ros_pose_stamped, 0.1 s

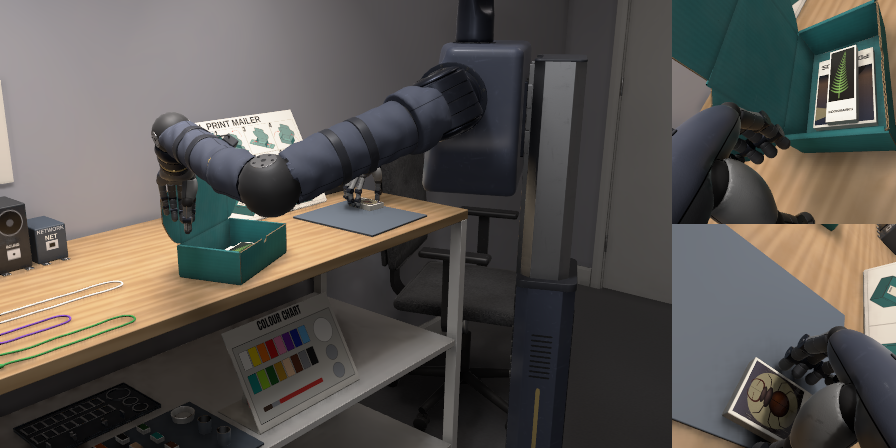R 402 -558 887, 0 0 -100, 48 88 0, 71, tips 15 4 124, 21 89 126, 4 90 126, -13 90 122, -28 92 108. L 579 180 1013, 0 0 -100, -46 89 0, 62, tips 15 -9 124, 21 -85 125, 4 -85 125, -12 -86 122, -28 -88 109. Base. Camera -121 1450 1418, 28 -92 -28, -96 -29 -1
right_pose: {position: {x: 0.4023, y: -0.5580, z: 0.8873}, orientation: {x: -0.249, y: -0.969, z: 0.000, w: 0.002}}
right_gripper: {position: 0.0708}
right_thumb: {thumb_x: 0.0149, thumb_y: 0.0038, thumb_z: 0.1243}
right_index: {index_x: 0.0213, index_y: 0.0893, index_z: 0.1257}
right_middle: {middle_x: 0.0037, middle_y: 0.0900, middle_z: 0.1255}
right_ring: {ring_x: -0.0128, ring_y: 0.0901, ring_z: 0.1217}
right_little: {little_x: -0.0278, little_y: 0.0924, little_z: 0.1080}
left_pose: {position: {x: 0.5790, y: 0.1804, z: 1.0130}, orientation: {x: -0.235, y: 0.972, z: 0.002, w: 0.001}}
left_gripper: {position: 0.0618}
left_thumb: {thumb_x: 0.0148, thumb_y: -0.0086, thumb_z: 0.1242}
left_index: {index_x: 0.0214, index_y: -0.0854, index_z: 0.1255}
left_middle: {middle_x: 0.0039, middle_y: -0.0854, middle_z: 0.1250}
left_ring: {ring_x: -0.0123, ring_y: -0.0859, ring_z: 0.1217}
left_little: {little_x: -0.0278, little_y: -0.0884, little_z: 0.1095}
base: {forward: 0.0000, left: 0.0000, turn_left: 0.000}

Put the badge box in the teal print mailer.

right_pose: {position: {x: 0.4025, y: -0.5581, z: 0.8802}, orientation: {x: -0.249, y: -0.968, z: 0.000, w: 0.001}}
right_gripper: {position: 0.0714}
right_thumb: {thumb_x: 0.0150, thumb_y: 0.0035, thumb_z: 0.1243}
right_index: {index_x: 0.0213, index_y: 0.0895, index_z: 0.1257}
right_middle: {middle_x: 0.0037, middle_y: 0.0902, middle_z: 0.1256}
right_ring: {ring_x: -0.0127, ring_y: 0.0903, ring_z: 0.1217}
right_little: {little_x: -0.0277, little_y: 0.0924, little_z: 0.1079}
left_pose: {position: {x: 0.5795, y: 0.1802, z: 1.0127}, orientation: {x: -0.235, y: 0.972, z: 0.002, w: 0.001}}
left_gripper: {position: 0.0621}
left_thumb: {thumb_x: 0.0148, thumb_y: -0.0085, thumb_z: 0.1242}
left_index: {index_x: 0.0214, index_y: -0.0852, index_z: 0.1255}
left_middle: {middle_x: 0.0039, middle_y: -0.0855, middle_z: 0.1250}
left_ring: {ring_x: -0.0124, ring_y: -0.0855, ring_z: 0.1217}
left_little: {little_x: -0.0283, little_y: -0.0904, little_z: 0.1088}
